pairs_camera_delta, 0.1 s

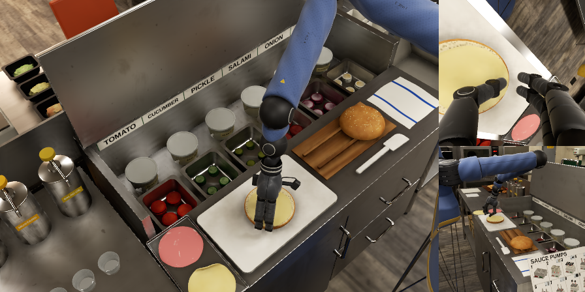R 140 223 1366, -3 87 49, -26 47 -84, 20, tips 0 -22 177, 15 20 178, -15 20 178. Base. Camera 1369, -7 -64 -77

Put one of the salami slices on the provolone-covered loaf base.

position x=+0 y=-10 z=-11 rotation rx=+0.0 ry=-0.1 rz=+0.1 grip=+1 thumb thumb_x=+0 thumb_y=+0 thumb_z=+0 index index_x=+0 index_y=+0 index_z=+0 middle middle_x=+0 middle_y=+0 middle_z=+0 | base forward=+0 left=+0 turn_left=+0.0
